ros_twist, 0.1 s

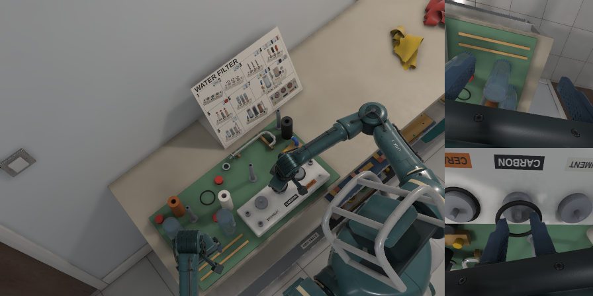R 449 -22 914, 18 4 -98, -26 97 -1, 29. L 360 361 1072, -1 0 -100, 1 100 0, 110. Base. Camera -39 374 2393, 44 -20 -88, -62 -78 -13

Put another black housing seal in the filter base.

right_twist: {linear: {x: 0.000, y: 0.000, z: 0.000}, angular: {x: 0.00, y: 0.00, z: 0.00}}
right_gripper: {position: 0.030}
left_twist: {linear: {x: 0.000, y: 0.000, z: 0.000}, angular: {x: 0.00, y: 0.00, z: 0.00}}
left_gripper: {position: 0.110}
cmd_vel: {linear: {x: 0.000, y: 0.000}, angular: {z: 0.00}}
